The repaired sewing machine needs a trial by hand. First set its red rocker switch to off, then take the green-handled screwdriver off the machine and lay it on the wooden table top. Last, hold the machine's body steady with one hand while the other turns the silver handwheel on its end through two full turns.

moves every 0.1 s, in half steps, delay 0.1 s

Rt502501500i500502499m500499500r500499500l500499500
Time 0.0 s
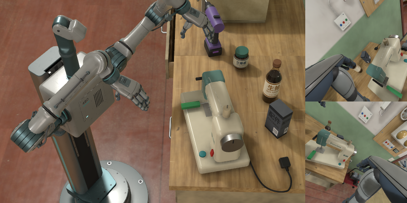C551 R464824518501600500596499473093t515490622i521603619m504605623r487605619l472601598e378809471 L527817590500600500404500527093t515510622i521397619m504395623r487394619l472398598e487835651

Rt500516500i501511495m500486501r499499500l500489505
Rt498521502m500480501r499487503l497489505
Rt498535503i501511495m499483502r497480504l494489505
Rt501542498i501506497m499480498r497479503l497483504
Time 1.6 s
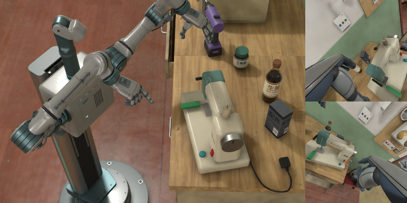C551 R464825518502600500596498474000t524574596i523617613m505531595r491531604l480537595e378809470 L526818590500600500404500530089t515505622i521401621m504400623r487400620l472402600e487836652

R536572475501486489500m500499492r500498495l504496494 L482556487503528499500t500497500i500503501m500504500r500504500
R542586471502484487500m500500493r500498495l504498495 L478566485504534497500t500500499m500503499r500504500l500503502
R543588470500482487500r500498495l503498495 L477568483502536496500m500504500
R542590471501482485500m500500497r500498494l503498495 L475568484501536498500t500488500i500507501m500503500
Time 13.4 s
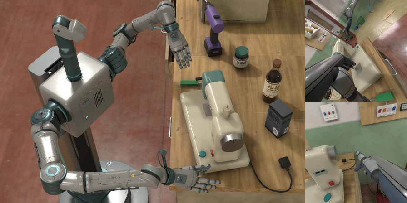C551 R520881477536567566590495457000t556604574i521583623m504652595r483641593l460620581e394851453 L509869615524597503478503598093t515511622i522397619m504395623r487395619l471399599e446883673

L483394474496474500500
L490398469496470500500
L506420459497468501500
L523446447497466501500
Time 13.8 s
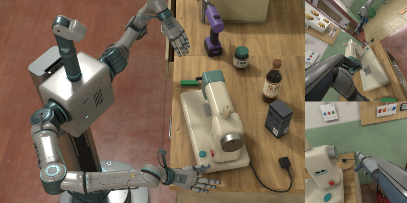C551 R520881477536567565590495457000t556604574i521583623m504652595r483641593l460620581e394851453 L505846610523597505458505591093t515511622i522397619m504395623r487395619l471399599e462871672

L538472438497464501500
L549490435497464501500
L554498433497464501500
L554500433496464498500
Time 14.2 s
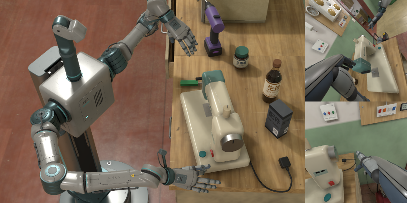C551 R520881477536567565590495457000t556604574i521583623m504652595r483641593l460620581e394851453 L512838597520598509435506576093t515510622i522397619m504395623r487395619l471399599e477859665

L554502433496462498500
L556502434498462499500
R502500501502502501500 L554502433498464499500
R505500503505504503500 L554502433498464499500
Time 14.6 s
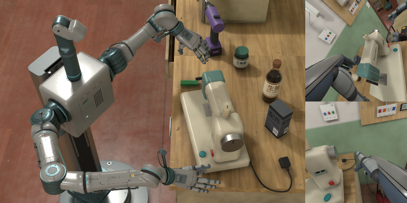C551 R520881477536567565590495457000t556604574i521583623m504652595r483641593l460620581e394851453 L524838582517598512416508554093t515510622i522397619m504395623r487395619l471399599e489851654

R514500509512506503500 L554502433498462499500
R523500511517510506500 L553502435496464498500e541472427
R529500514523512508500 L553502435496464498500
R532498517527514508500 L555502435497464501500
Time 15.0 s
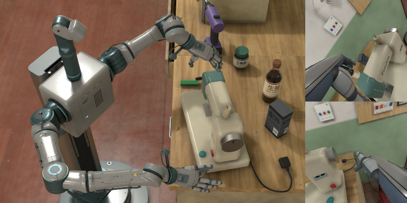C551 R523880478537562569588501452000t556604574i521583623m504652595r483641593l460620581e397850454 L536838567513598514404508528093t515510622i522397619m504395623r487395619l471399599e499844639

R533500520527516508500 L554506437498464499500
R533498518527516508500 L550516437496466498500
R537498520527516508500 L538538454498474499500
R540500523527516508500 L518562480
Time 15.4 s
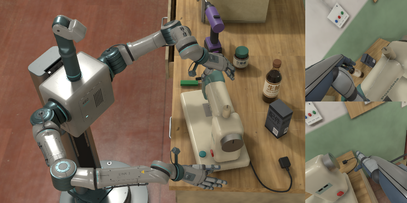C551 R530880483541549577581518445000t556604574i521583623m504652595r483641593l460620581e404850457 L547840553508599514400508500093t515510622i522397619m504395623r487395619l471399599e505839621

R545500530525514508500 L505574498499498497500
R552498536521512508500 L500576504
R554498536515510505500 L499574502500500500500
R549500532 L500570500
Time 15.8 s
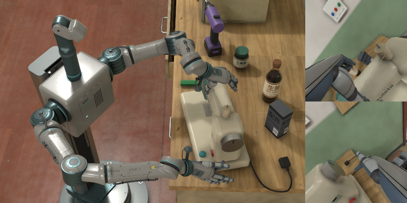C551 R541879489547537580574533441000t556604574i521583623m504652595r483641593l460620581e413851462 L549855550508599514401509495093t515510622i522397619m504395623r487395619l471399599e508851618

R536500522 L498558499
R524500516 L498542499
R512500508 L500526500t500499500
R505500503 L500522500t500497500i500503501
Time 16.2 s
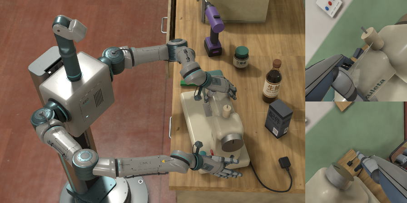C551 R549879494548535580572536441000t556604574i521583623m504652595r483641593l460620581e421852468 L549867550508599514401509495093t515512622i521394618m504395623r487395619l471399599e509862619

L501520498i500505502
L501520498503500504500t500497500i500506502
Li500507502
Lt501498501i500508503
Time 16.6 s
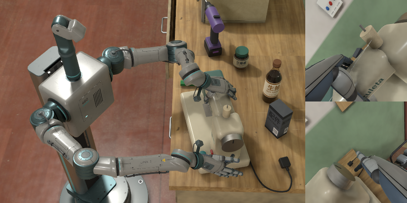C551 R550878495549535580572536441000t556604574i521583623m504652595r483641593l460620581e422852468 L549868550510599513401510495093t515510621i521392617m504395623r487395619l471399599e508864619

L503516499i500507503
Lt501499501i501507503
Li501510503
R505504498 Li501512504
